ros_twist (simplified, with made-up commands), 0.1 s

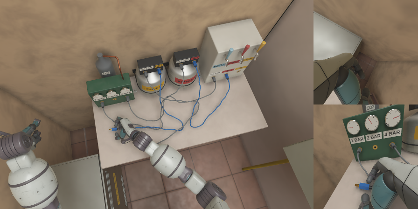R 800 -61 3, 29 62 -73, 91 -41 1, 20, tips 24 29 133, 25 85 135, 8 54 93. L 895 231 305, 68 -44 -58, 28 -58 77, 16, tips 24 -32 133, 25 -84 135, 9 -54 93. Base. Camera 395 -121 1243, 32 -18 -93, -50 -86 0

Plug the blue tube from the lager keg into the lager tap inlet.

right_twist: {linear: {x: 0.000, y: 0.000, z: 0.000}, angular: {x: 0.00, y: 0.00, z: 0.00}}
right_gripper: {position: 0.015}
right_thumb: {thumb_x: -0.011, thumb_y: -0.039, thumb_z: 0.019}
right_index: {index_x: -0.019, index_y: 0.087, index_z: 0.032}
right_middle: {middle_x: 0.000, middle_y: -0.001, middle_z: 0.038}
left_twist: {linear: {x: 0.000, y: 0.000, z: 0.000}, angular: {x: 0.00, y: 0.00, z: 0.00}}
left_gripper: {position: 0.016}
left_thumb: {thumb_x: 0.000, thumb_y: 0.000, thumb_z: 0.000}
left_index: {index_x: 0.000, index_y: 0.000, index_z: 0.000}
left_middle: {middle_x: 0.000, middle_y: 0.000, middle_z: 0.000}
cmd_vel: {linear: {x: 0.000, y: 0.000}, angular: {z: 0.00}}
